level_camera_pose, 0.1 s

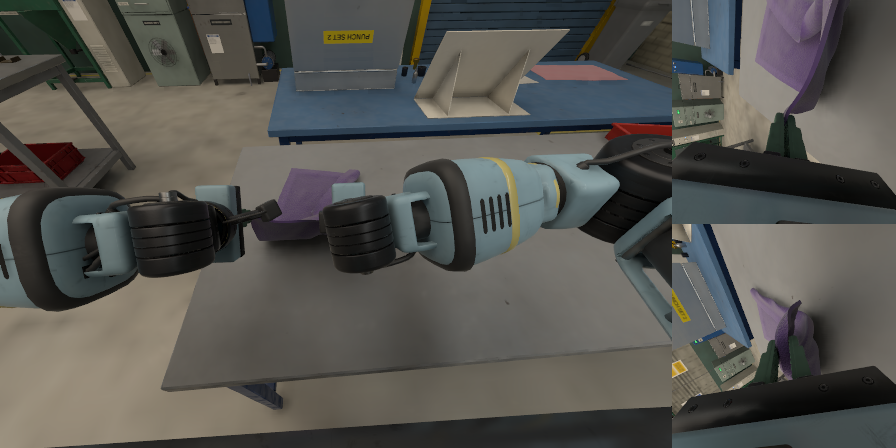R 15 334 324, -5 65 76, 5 76 -65, 16. L -175 333 317, -3 65 76, 3 76 -65, 3. Base. Head -3 48. Camera 478, 0 74 67, 100 0 0
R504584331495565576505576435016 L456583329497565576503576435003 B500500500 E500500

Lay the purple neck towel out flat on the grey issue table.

R504590324495566575505575434010 L456591322497566575503575434003
